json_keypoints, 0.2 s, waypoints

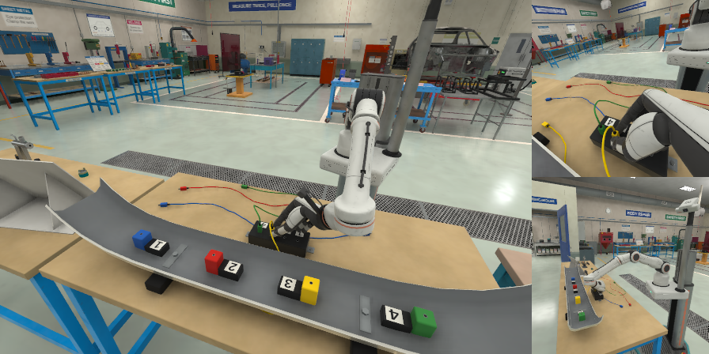R 716 25 62, 37 -56 -74, -86 -51 -4, 0, tips 23 53 176, 22 82 178, 9 64 89, -14 61 79, -31 60 72. Base. Camera 1200 372 580, -68 -55 -48, -63 77 2
{"arm": {"points": [671.0, 92.0, 151.4, 724.1, 30.3, 62.8, 707.0, 20.0, 61.9], "thumb": [22.5, 52.8, 176.4], "index": [22.5, 82.2, 177.8], "middle": [9.5, 63.8, 89.1], "ring": [-14.2, 60.7, 79.1], "little": [-31.3, 59.6, 72.3]}, "base": [0.0, 0.0, 0.000]}

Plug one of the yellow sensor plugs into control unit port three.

{"arm": {"points": [671.1, 90.0, 140.9, 724.0, 28.5, 51.9, 706.8, 18.3, 51.0], "thumb": [23.5, 73.8, 169.4], "index": [25.5, 61.2, 170.8], "middle": [9.3, 63.4, 89.3], "ring": [-14.3, 60.5, 78.9], "little": [-30.4, 58.9, 72.1]}, "base": [0.0, -0.2, 0.000]}
